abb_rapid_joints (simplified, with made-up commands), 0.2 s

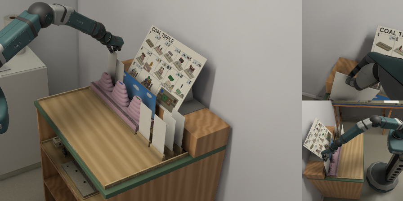R joints -28 59 63 10 41, 744 397 241, 6 48 -88, 100 -7 3, 0, tips 15 39 124, 17 51 125, 6 45 63. Torso joints 807. Camera -8 -1338 1161, 42 73 -54, 89 -46 7
MoveAbsJ [-27.7,59.2,63.3,10.5,40.7], v10, fine, tool0;
g_MoveTo 0.0;
Set_thumb [15.0,39.0,123.7];
Set_index [16.7,51.0,125.0];
Set_middle [6.2,44.7,62.9];
Set_torso [806.7];

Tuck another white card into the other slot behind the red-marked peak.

MoveAbsJ [-27.4,58.9,64.0,10.0,40.8], v20, fine, tool0;
Set_thumb [18.4,49.1,120.5];
Set_index [18.4,41.0,121.0];
Set_middle [6.2,44.3,63.1];
